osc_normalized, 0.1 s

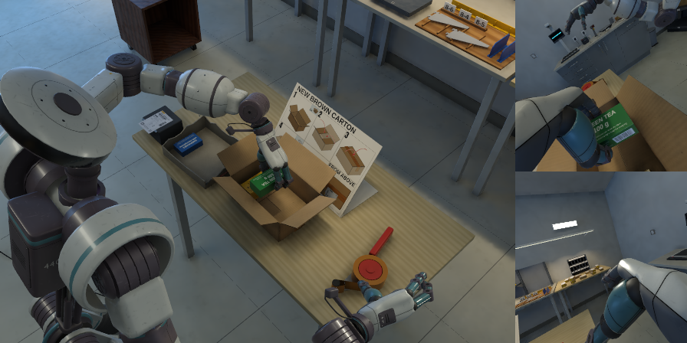R 532 -571 360, 70 45 -56, 67 -68 29, 119, tips 21 -14 152, 30 130 154, 6 130 155. L 643 -13 169, 0 0 -100, 3 100 0, 50, tips 21 -22 153, 30 -92 155, 6 -93 154. Base. Camera -102 -838 1483, 42 51 -75, 76 -65 -1

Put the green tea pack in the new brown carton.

[0.000, 0.000, 0.000, 0.000, 0.000, 0.000, -1.00, 0.000, 0.000, 0.000, 0.000, 0.000, 0.000, 0.000, 0.000, 0.000, 0.026, -0.038, -0.029, 0.000, -0.003, 0.009, 0.41, 0.000, 0.000, 0.000, 0.000, 0.000, 0.000, 0.000, 0.000, 0.000, 0.000, 0.000, 0.000]
